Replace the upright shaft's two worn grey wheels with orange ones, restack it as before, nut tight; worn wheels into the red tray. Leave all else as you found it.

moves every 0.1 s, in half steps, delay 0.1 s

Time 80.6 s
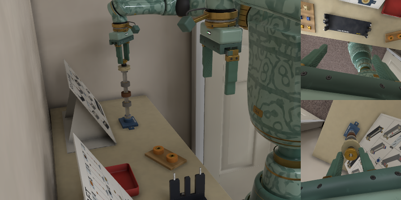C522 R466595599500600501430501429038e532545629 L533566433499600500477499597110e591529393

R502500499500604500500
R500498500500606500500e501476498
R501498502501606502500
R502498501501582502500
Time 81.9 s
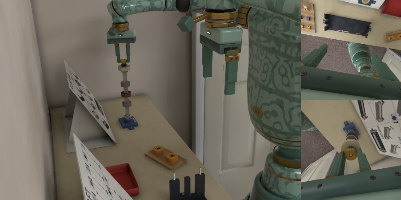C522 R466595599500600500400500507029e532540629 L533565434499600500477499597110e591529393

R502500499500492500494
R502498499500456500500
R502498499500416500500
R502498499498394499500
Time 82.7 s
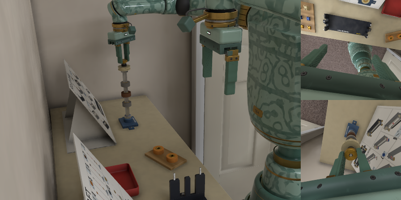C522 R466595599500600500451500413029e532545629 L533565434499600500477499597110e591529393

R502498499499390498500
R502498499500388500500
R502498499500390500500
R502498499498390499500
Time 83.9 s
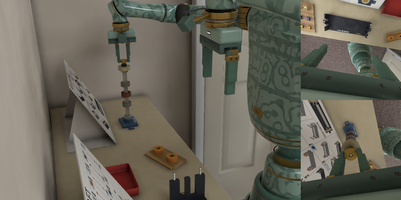C522 R466595600500600500594500533029e531555629 L533565434499600500477499597110e591529393

R501498498500390500500
R501498498498388499500
R501498498498388499500
R501498498498390499500
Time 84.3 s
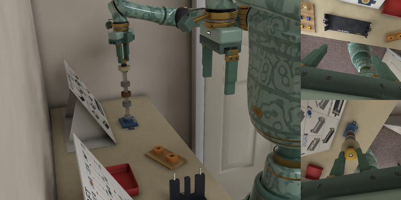C522 R467595600500600500540500591029e531559627 L533565434499600500477499597110e591529393

R501498498498390501500
R501498498498388501500
R501498498498398501510
R501498498498436499500
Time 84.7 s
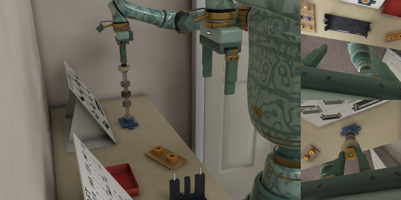C522 R467595600500600500464500593038e530563626 L533565434499600500477499597110e591529393

R499498498500474500500
R500498500500496500500
R500498500500508500500
R502498501500546500500
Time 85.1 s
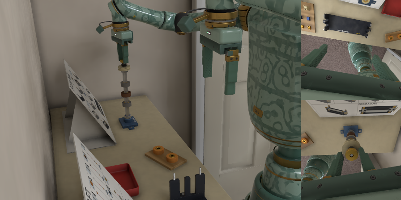C522 R466595599500600500459500591039e530563625 L533565434499600500477499597110e591529393

R502500499501588502500
R502500499501610502500
R501498502500614500500
R501498502500614500500
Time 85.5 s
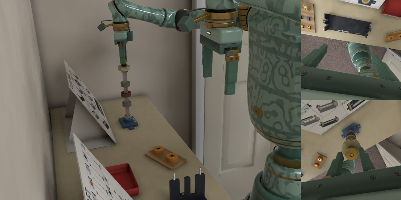C522 R466595599500600500525500597039e531559627 L533565434499600500477499597110e591529393

R501500502502612499500
R502500499502612501500
R502498499501612502500
R500498500501612502500
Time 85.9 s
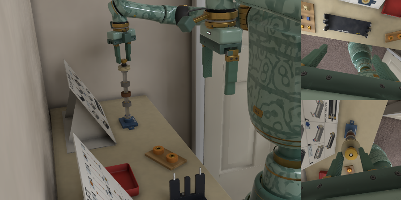C522 R466595599499600500588501548039e531555629 L533566433499600500477499597110e591529393

R501498502500612500500
R502500501500612500500
R502500501500614500500
R500498500502612499500
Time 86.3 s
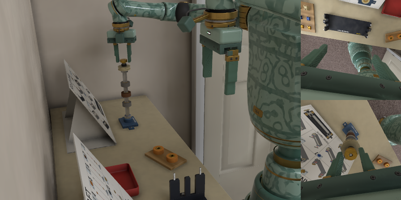C522 R467595599500600500591500458039e532552629 L533565434499600500477499597110e591529393

R500498500502612499500
R502498499501610502500
R502498501501612502500
R502498501500612500500
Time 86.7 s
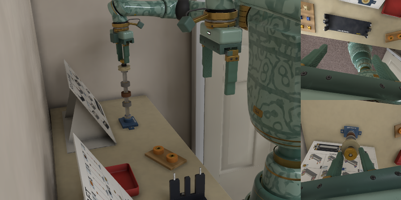C522 R467595599500600500541500409039e532549630 L533566433499600500477499597110e591529393

R500500500500612500500
R500500500502614501500
R500498500502612501500
R502498499501612502500
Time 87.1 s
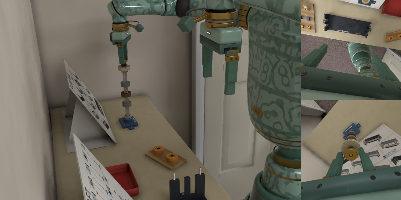C522 R466595599500600501461501408039e532546629 L533566433499600500477499597110e591529393

R502500499500612500500
R502500501500612500500
R500498500501612502500
R500498500501612502500e502478499
